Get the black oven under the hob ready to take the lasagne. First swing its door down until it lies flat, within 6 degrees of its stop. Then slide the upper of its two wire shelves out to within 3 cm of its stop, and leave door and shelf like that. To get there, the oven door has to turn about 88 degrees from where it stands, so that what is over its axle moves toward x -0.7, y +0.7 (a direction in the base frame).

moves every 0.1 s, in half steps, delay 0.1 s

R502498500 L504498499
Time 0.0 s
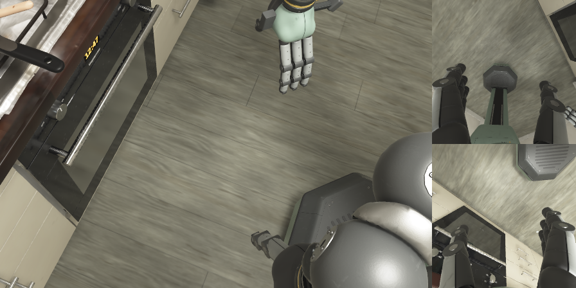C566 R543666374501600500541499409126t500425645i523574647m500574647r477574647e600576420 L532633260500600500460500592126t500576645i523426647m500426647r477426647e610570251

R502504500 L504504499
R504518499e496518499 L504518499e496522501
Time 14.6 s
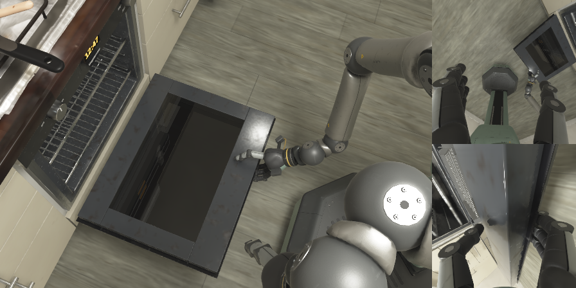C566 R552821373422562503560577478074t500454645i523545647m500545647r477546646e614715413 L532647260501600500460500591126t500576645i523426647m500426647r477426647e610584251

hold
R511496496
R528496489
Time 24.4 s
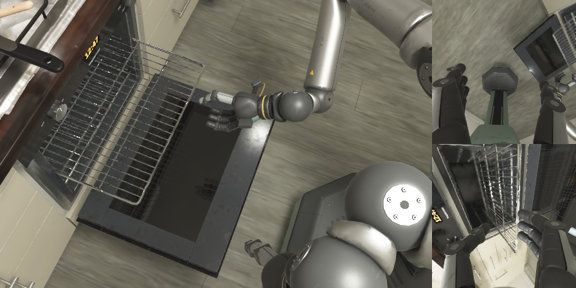C566 R514739380415550518547586482050t500465645i523533647m500533647r477533647e587671434 L532647260501600500460500591126t500576645i523426647m500426647r477426647e611584251

hold
hold
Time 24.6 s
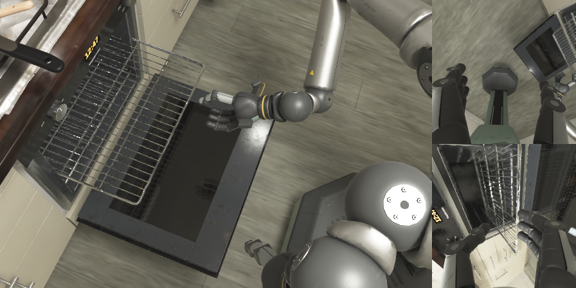C566 R514739380415550518547586482050t500465645i523533647m500533647r477533647e587671434 L532647260501600500460500591126t500576645i523426647m500426647r477426647e611584251

hold
hold
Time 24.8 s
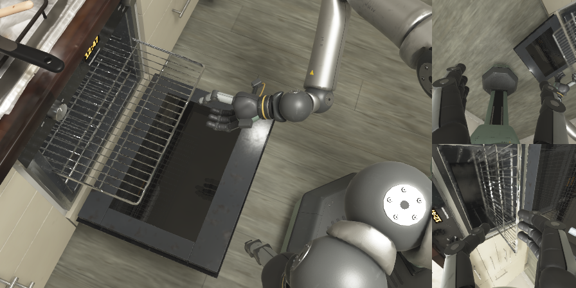C566 R514739380415550518547586482050t500465645i523533647m500533647r477533647e587671434 L532647260501600500460500591126t500576645i523426647m500426647r477426647e611584251

done
